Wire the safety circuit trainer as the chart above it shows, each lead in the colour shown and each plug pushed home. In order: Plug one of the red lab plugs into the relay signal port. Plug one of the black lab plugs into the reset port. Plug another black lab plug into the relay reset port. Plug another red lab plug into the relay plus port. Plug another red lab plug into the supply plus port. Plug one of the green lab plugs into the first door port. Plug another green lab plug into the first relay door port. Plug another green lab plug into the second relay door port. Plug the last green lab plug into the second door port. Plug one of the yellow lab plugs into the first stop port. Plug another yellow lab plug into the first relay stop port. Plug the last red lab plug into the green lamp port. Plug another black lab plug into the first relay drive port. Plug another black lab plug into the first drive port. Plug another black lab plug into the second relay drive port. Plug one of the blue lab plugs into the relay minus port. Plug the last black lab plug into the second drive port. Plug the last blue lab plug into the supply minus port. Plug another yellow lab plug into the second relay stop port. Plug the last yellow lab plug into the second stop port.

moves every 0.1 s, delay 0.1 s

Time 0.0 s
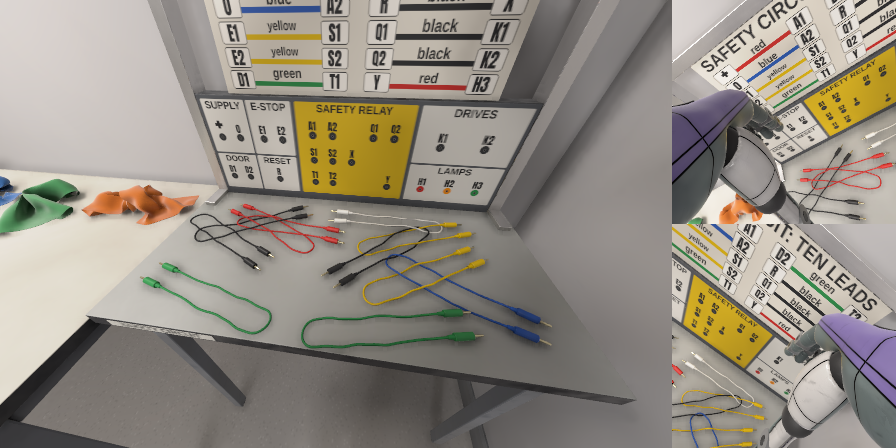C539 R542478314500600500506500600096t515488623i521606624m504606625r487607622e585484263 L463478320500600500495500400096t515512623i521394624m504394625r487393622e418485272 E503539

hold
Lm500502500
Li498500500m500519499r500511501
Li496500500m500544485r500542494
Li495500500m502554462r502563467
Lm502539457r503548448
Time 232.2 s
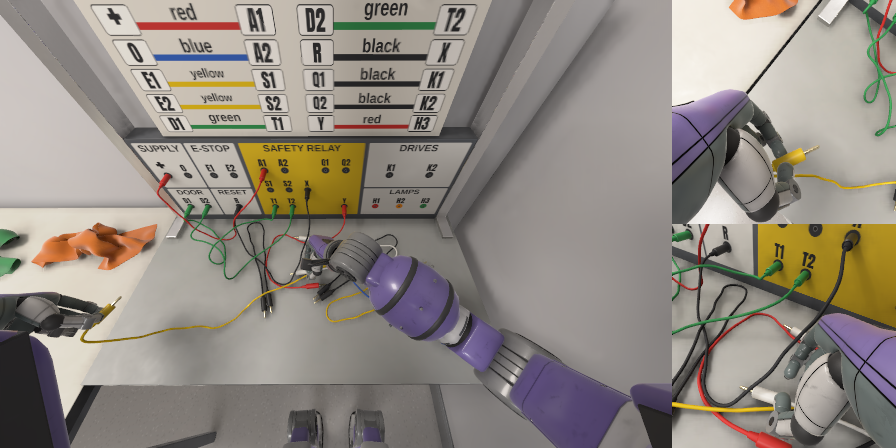C552 R480633313461591484482510598008t518531606i518563608m506544574r490540566e565601255 L402603273573568497560433457001t520465606i519443608m506454563r490457556e395571191 E500552

R493515498t500499500i500499500m501500500r500499500
R498510499t500498501i500502501m500500501r500500501
hold
hold
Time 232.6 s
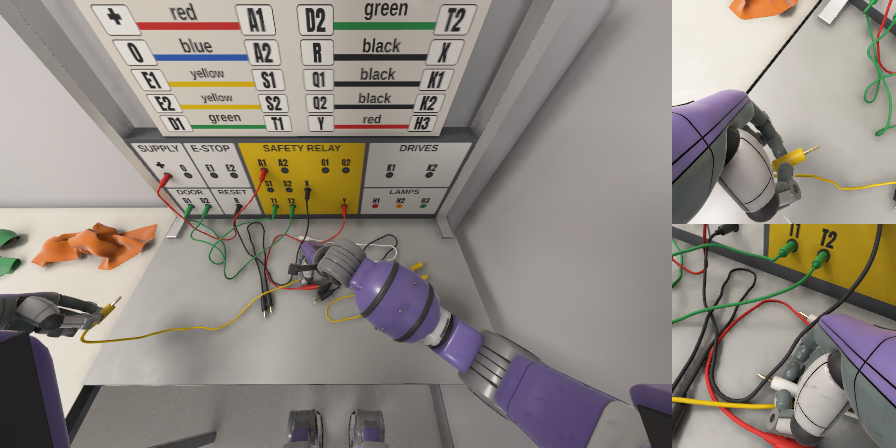C552 R477638312462591483483511598006t518532606i518561606m506543573r490540566e562601254 L402602273573568497560433457001t520465606i519443608m506454563r490457556e395571191 E500552

Rt500499501i499503502m500500501
Rt500502501i500499502
Rt500504501i500497502
Rt500504500i500496501
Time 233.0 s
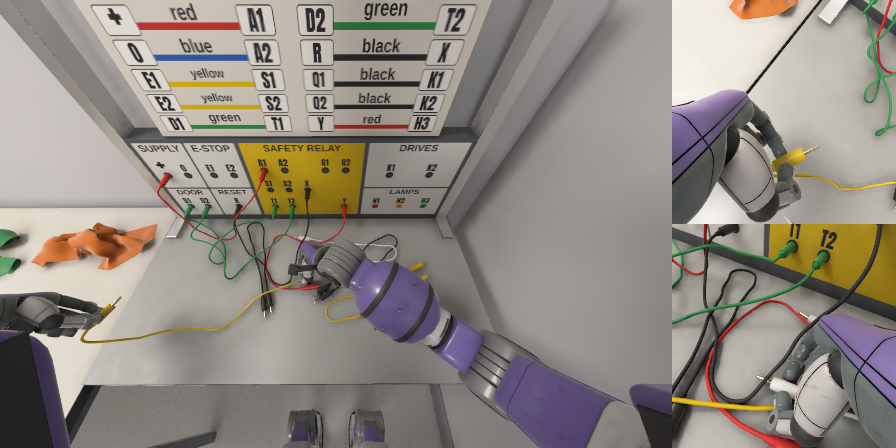C552 R477638312462591483483511598006t518532606i518561607m506543574r490540566e562601254 L402602273573568497560433457001t520465606i519443608m506454563r490457556e395571191 E500552

Rt500501499i500495500
Rt500502498i500497498
Rt501511494i502490494m500500497r500500498
Rt502519490i504484490r500500497
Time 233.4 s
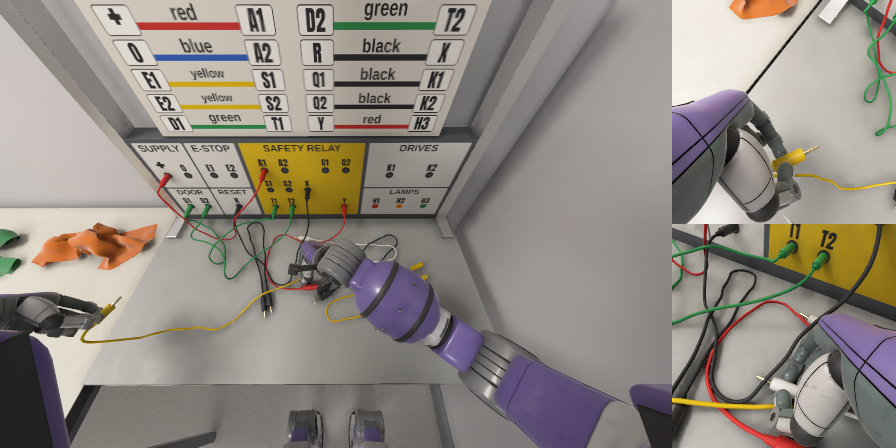C552 R477638312462591483483511598002t518533606i519557607m506543574r490540566e562601254 L402603273573568497560433457001t520465606i519443608m506454563r490457556e395571191 E500552

Rt502520489i504483489m500500497r500500497
Rm500500497r500500497
R500502500t502520488i504482488m500500497r500500497
Rm500500497r500500497
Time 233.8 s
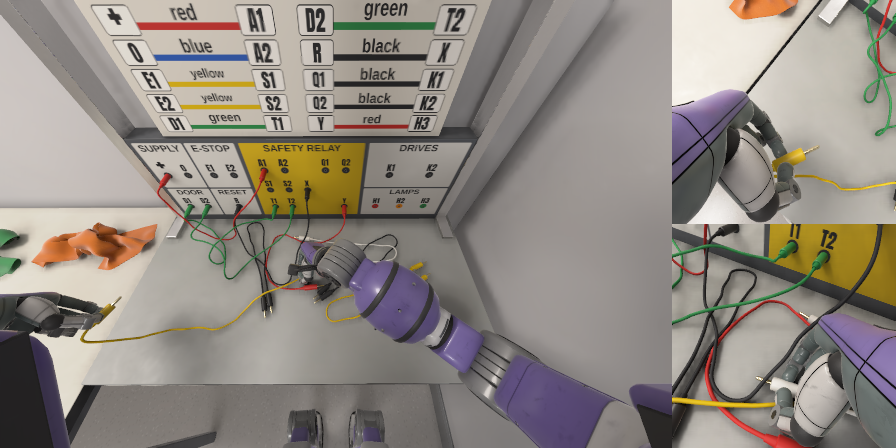C552 R477638312462591483483511598000t518535606i519557607m506544570r490540562e562601254 L402602273573568497560433457001t520465606i519443608m506454563r490457556e395571191 E500552

Rm500500497r500501497
hold
Rm500500497r500501497
hold
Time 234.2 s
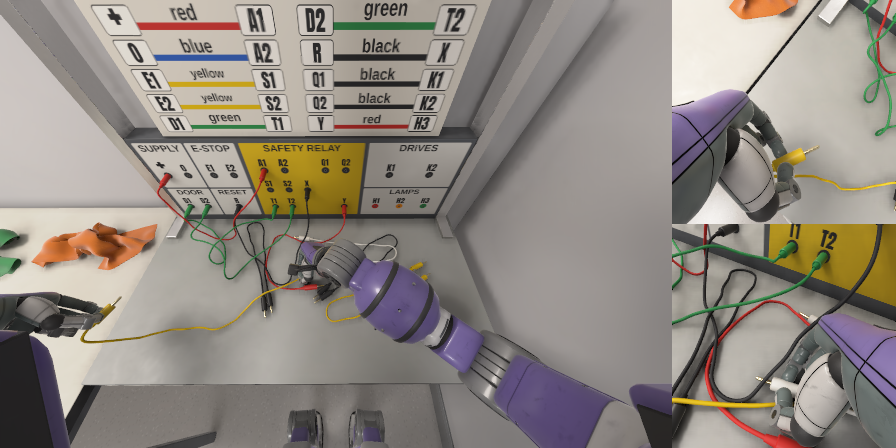C552 R477638312462591483483511598000t518535606i519557607m506544566r490541558e562601254 L402602273573568497560433457001t520465606i519443608m506454563r490457556e395571191 E500552

hold
R504501501500501500500t502520488m500501498r500501499e506498501
R509498501501502500500
R514495502502503500500
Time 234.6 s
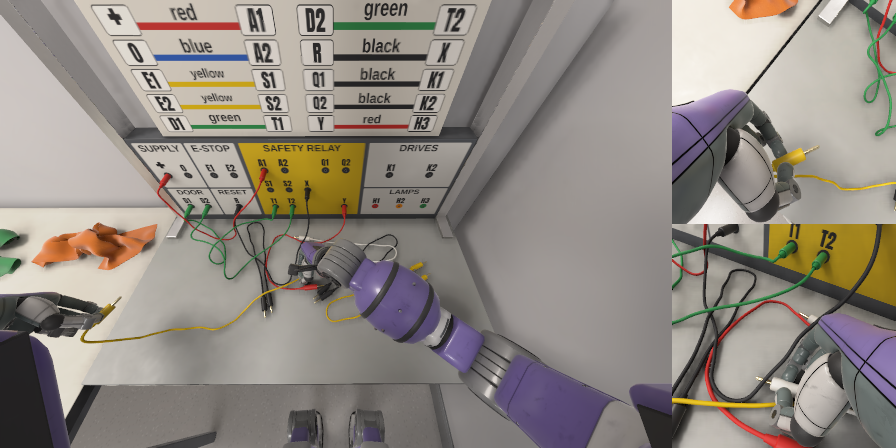C552 R478638312462591483484511598000t518535606i519557608m507544564r490542556e563601254 L402603273573568497560433457001t520465606i519443608m506454563r490457556e395571191 E500552

R515492502503503501500t502519488i504482488
R513488503505504503500t502514492i503486492m500501499r500501499
R511485505506504504500t501510495i502490495
R509485509506505503500
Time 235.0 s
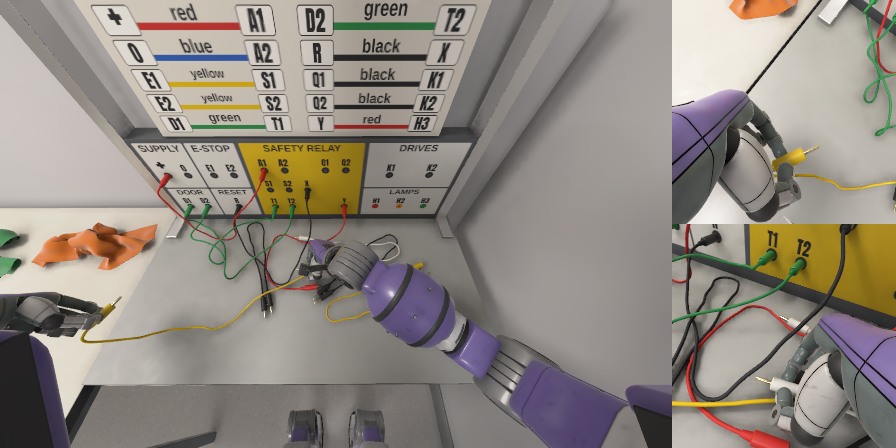C552 R483635313459591490489506599000t518535606i518557608m507545562r490543556e568601252 L402603273573568497560433457001t520465606i519443608m506454563r490457556e395571191 E500552

R507488513507506502500
R503494517506506501500
R500498519506505500500
R498503520506504500500
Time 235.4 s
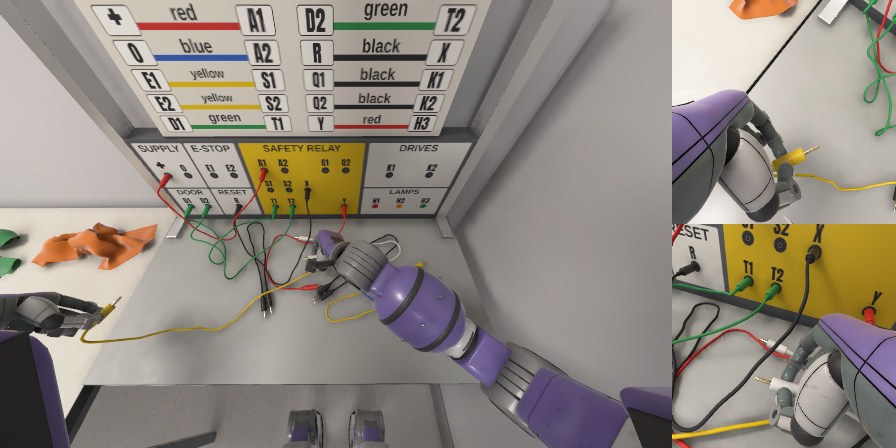C552 R486630319456590502497496600001t518535606i519557608m506546562r490544555e569601250 L402603273573568497560433457001t520465606i519443608m506454563r490457556e395571191 E500552

R496508518507504500500
R493512514506503500500
R491515510504502500500t501512494i502488493m500499501r500500501
R491513505t501511494i502489493 Lt499491496
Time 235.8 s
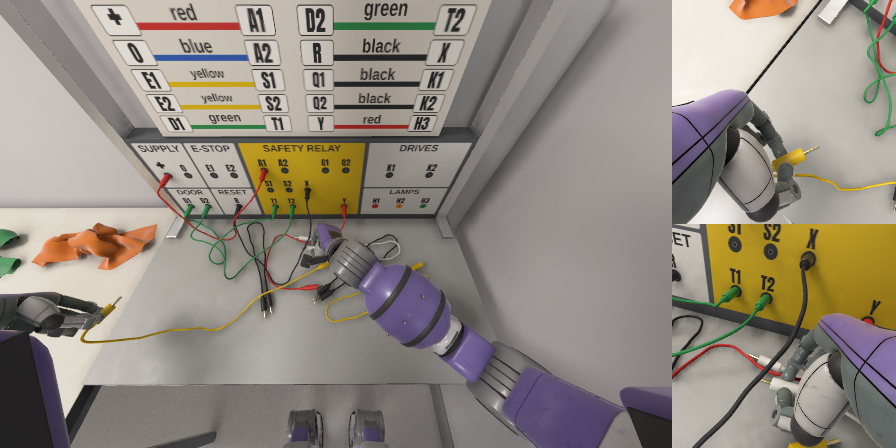C552 R484633328456589513502487599001t518535606i519557608m506546562r490544555e563603250 L402603273573568497560433457001t520465606i519443608m506454563r490457556e395571191 E500552

R492510501t501510495i501490494
R496506500i501490494
hold
hold
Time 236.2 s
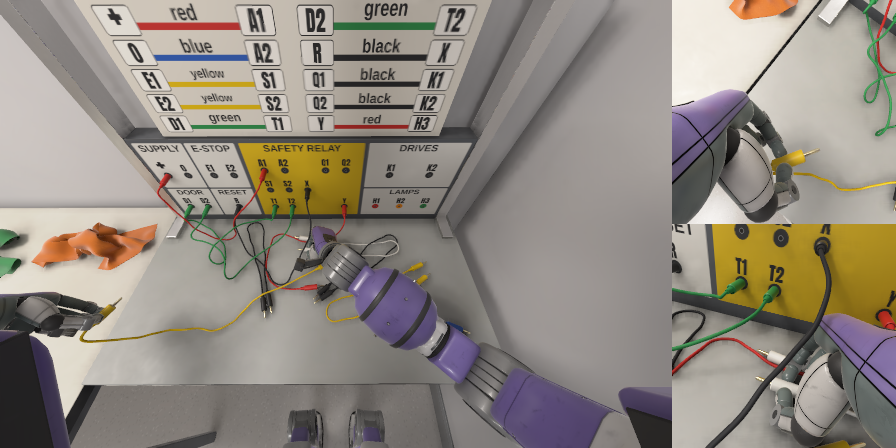C552 R481637329456589514503486599000t517535606i518557608m507545563r490544556e560603250 L402603273573568497560433457001t518465606i519443608m506454563r490457556e395571191 E500552

hold
R500501500
R500502500
hold
hold
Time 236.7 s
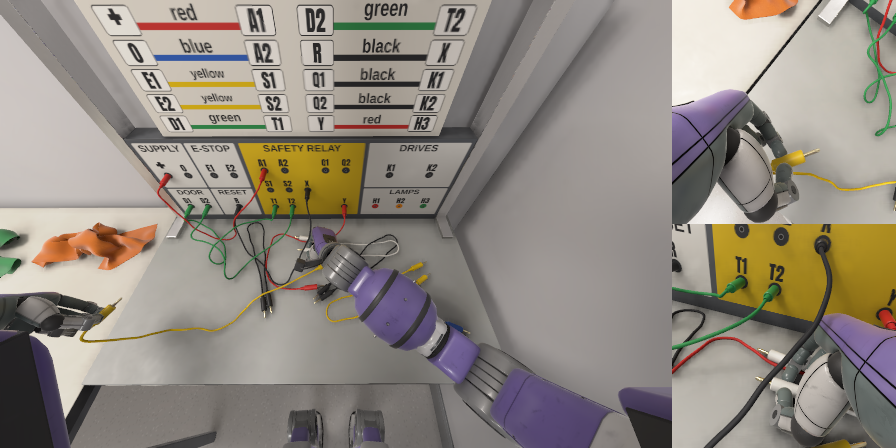C552 R481638329456589514503486599000t517535606i518557608m507545563r490544556e560603250 L402603273573568497560433457001t518465606i519443608m506454563r490457556e395571191 E500552

hold
R500501500t501508496i502492495m500500501r500499500e503499503
R501501500t501502499i501498497m500499505r500498504
Rt500495501i499506499m500501507r500497508
R502499500t500493501i499508500m500499509r500499507
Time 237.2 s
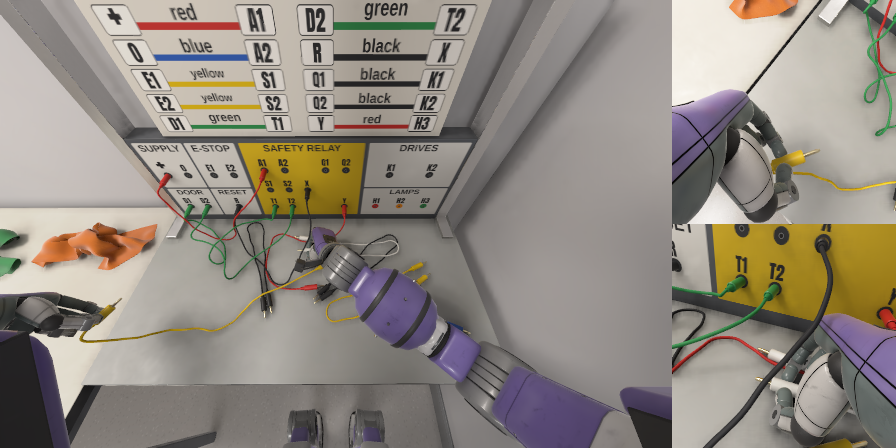C552 R481638329456589514503486599000t518535606i519557608m507544565r490542557e561603250 L402602273573568497560433457001t518465606i519443608m506454563r490457556e395571191 E500552

R505493499t500493501i499508501m500499507r500499506
R509485498t499494500i499504500
R515476495500498500500t500498500
R520471491500496500500t500501500 Lt502491496
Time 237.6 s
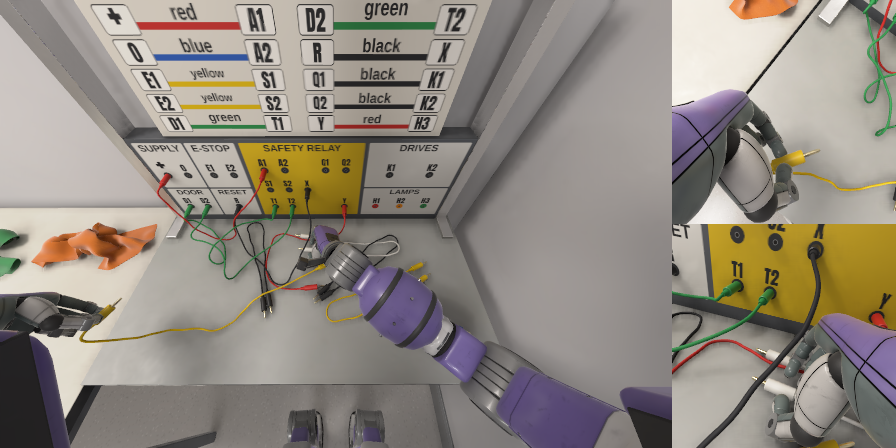C552 R484633328456589514502486599013t517527607i517566608m507543574r490540566e566602250 L402602273573568497560433457001t518465606i519443608m506454563r490457556e395571191 E500552

R525469487501493500500i500499500
R526469482502489500500
R526467479503487500500e547479500
R523468478503486501500
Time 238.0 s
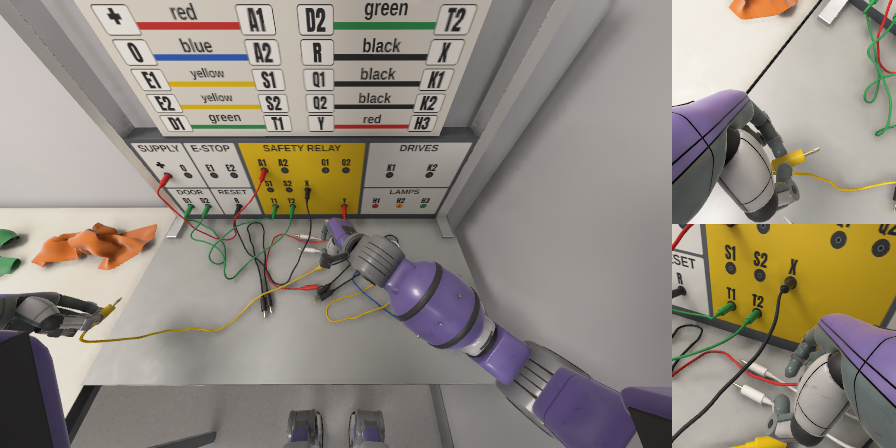C552 R495620321455589510490484598011t517528607i517566607m507543574r490540566e582596250 L402602273573568497560433457001t518464606i519443608m506454563r490457556e395571191 E500552

R519472480503487501500
R514479484502490501500
R507488491501494501500
hold
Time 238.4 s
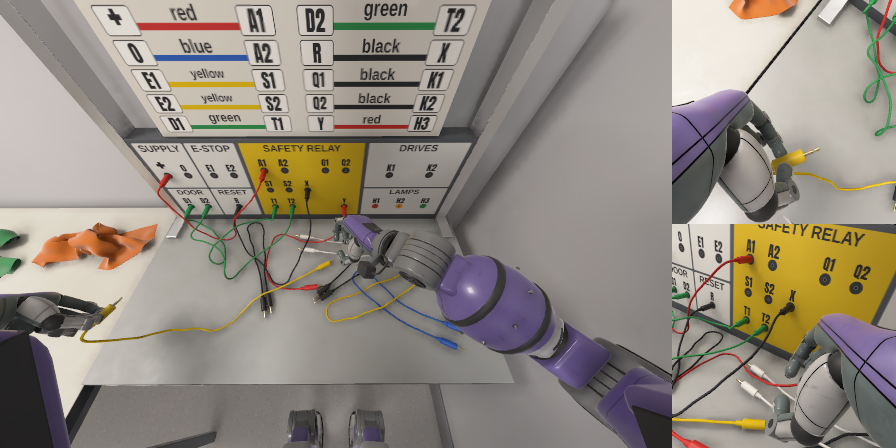C552 R502609314453588507475479595011t517529607i517565607m507543574r490540566e595589249 L402603273573568497560433457001t518464606i519443608m506454563r490457556e395571191 E500552

hold
hold
R499500500500499500500 L502485504
R498501500501498500500 L504472509500498498500
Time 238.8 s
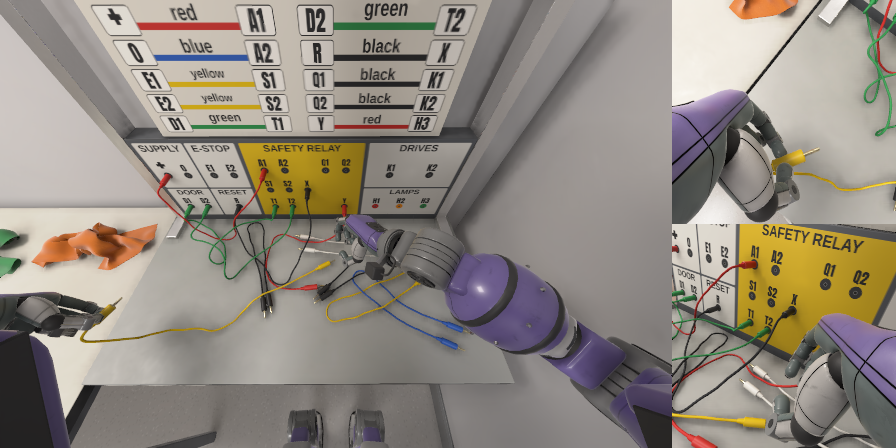C552 R502609313452588506474479594011t517529607i517565607m507543574r490540566e595589249 L402603273573568497560433457001t518464606i519443608m506454563r490457556e395571191 E500552

R494502501502496501500 L508470518501490492500
R489503502503494501500 L512476527502482486500
R486503502503493501500 L515485535502477484500
R483504502504493501500 L518492542503473484500t502490495
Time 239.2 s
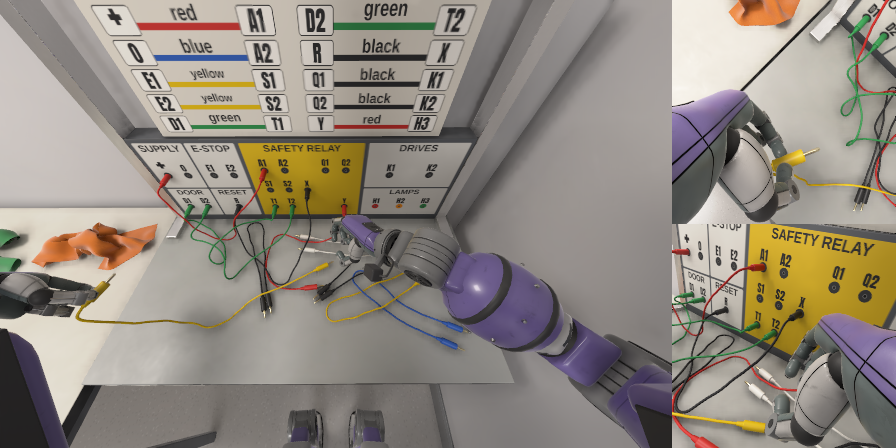C552 R499610314451587506469477592011t517529607i517565607m507543574r490540566e594589250 L406591281580560509559427464001t518464606i519443608m506454563r490457556e391571197 E500552

R481505502504492502500 L522499550503473488500t502488493i502512493m500501500
R479505502504491502500 L525503556503475492500t502486492i502513492
R479504502504492502500 L524506558501480499500t502484491i503515491
R480504502504492502500 L523508557499486505500t502482489i504517489
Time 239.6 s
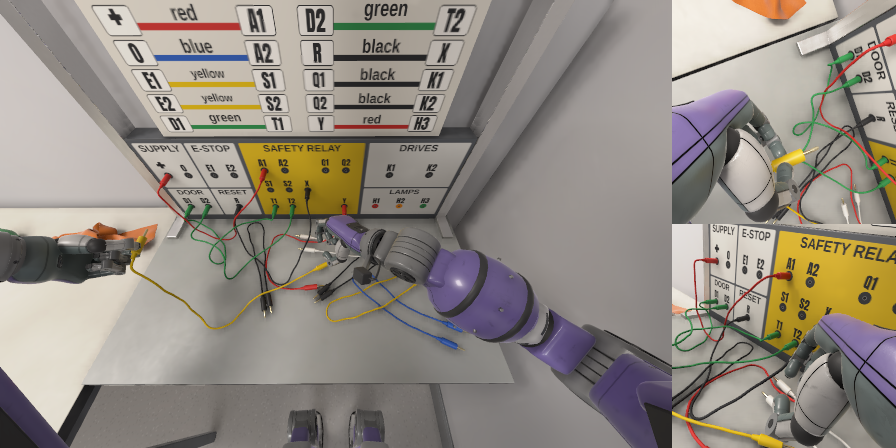C552 R491611314449586505458471586011t517529607i517565607m507543574r490540566e590590254 L415589303579544542555418483000t519464606i518443608m506455563r490457556e390574208 E500552

R484504502503493502500 L519508552497491508500t502481488i504518488
R488504502502494502500 L514507545496494509500i504518487e492484557
R490502501502494502500 L509506539495496510500e508504554
R491502500502495501500 L509506539495498509500e521518553
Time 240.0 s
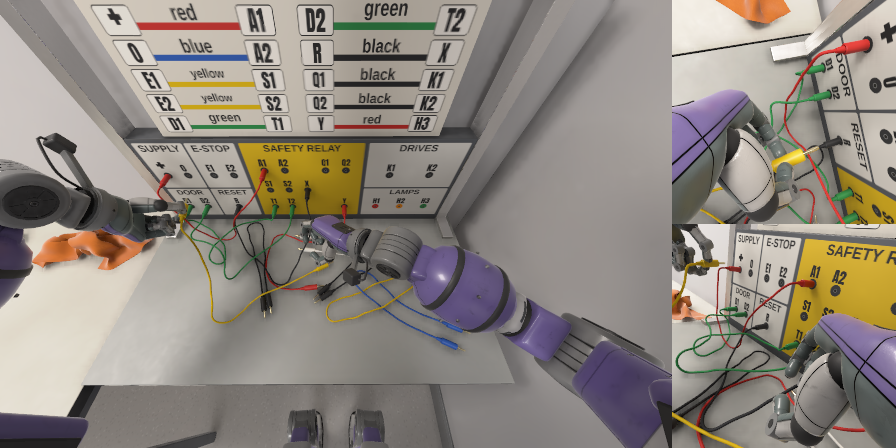C552 R483613315446584503450465579011t517529607i517565607m507543574r490540566e587589259 L423593327566555551565424497000t519464606i519443608m506455563r490457556e385567236 E500552

R493501501502496501500 L508506541497499506500
R496501501 L506506535
L503503519500500501500
hold
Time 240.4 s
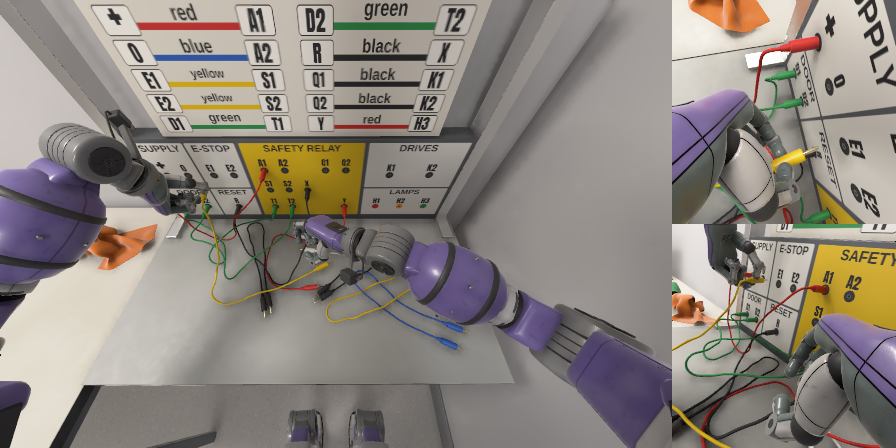C552 R481614315445583502446463576011t517529607i517565607m507543574r490540566e586589260 L425595342562562549570429501000t519464606i519443608m506455563r490457556e392572251 E500552

Lt502484490i504516490
L500500500t501488493i502512493m500499499r500500499
Lt501491495i502509495
hold
